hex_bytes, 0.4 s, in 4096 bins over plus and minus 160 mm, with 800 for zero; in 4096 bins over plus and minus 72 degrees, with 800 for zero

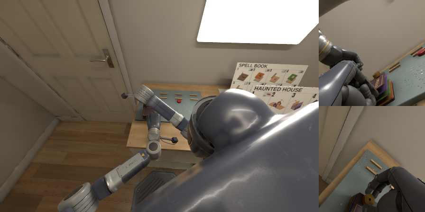R -86 553 452, -1 100 0, 1 0 100, 17, tips 16 31 124, 24 62 125, 6 63 125, -10 41 61, -22 40 55. L -16 576 366, -2 73 68, 2 68 -73, 0, tips 21 -44 80, 18 -47 124, 6 -43 74, -10 -40 66, -22 -39 60. Base. Head -41 52. Camera 628, 0 79 62, 100 0 0

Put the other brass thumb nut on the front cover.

80A7F07FA7FD8059A7D747FA7F28078058107FF7FE81480F8027FF82B7FD7F7826800800800800800800FF7800800800800800800800800800800800800800800800800800800800800
